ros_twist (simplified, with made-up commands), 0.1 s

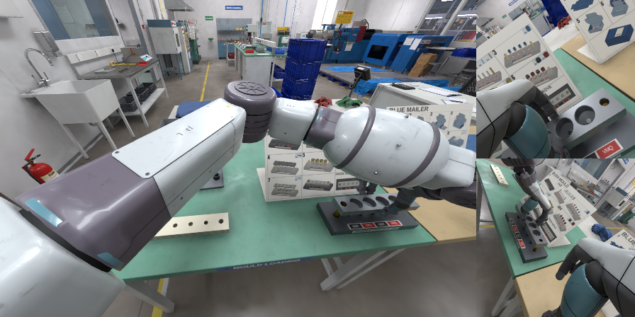R 752 -544 1031, 0 1 -100, 35 94 1, 40, tips 21 16 153, 21 100 155, 9 54 93. L 691 -231 941, 0 -1 -100, -87 -49 1, 49, tips 22 -23 153, 30 -92 154, 6 -92 155. Base. Head 26 39. Camera 223 36 1374, 70 33 -64, 43 -90 0

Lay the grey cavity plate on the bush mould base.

right_twist: {linear: {x: 0.000, y: 0.000, z: 0.000}, angular: {x: 0.00, y: 0.00, z: 0.00}}
right_gripper: {position: 0.041}
right_thumb: {thumb_x: 0.000, thumb_y: 0.000, thumb_z: 0.000}
right_index: {index_x: 0.000, index_y: 0.000, index_z: 0.000}
right_middle: {middle_x: 0.000, middle_y: 0.000, middle_z: 0.000}
left_twist: {linear: {x: 0.003, y: 0.001, z: -0.049}, angular: {x: 0.00, y: 0.00, z: 0.00}}
left_gripper: {position: 0.034}
left_thumb: {thumb_x: 0.000, thumb_y: 0.000, thumb_z: 0.000}
left_index: {index_x: 0.000, index_y: 0.000, index_z: 0.000}
left_middle: {middle_x: 0.000, middle_y: 0.000, middle_z: 0.000}
cmd_vel: {linear: {x: 0.000, y: 0.000}, angular: {z: 0.00}}
head: {pan: 0.00, tilt: 0.00}
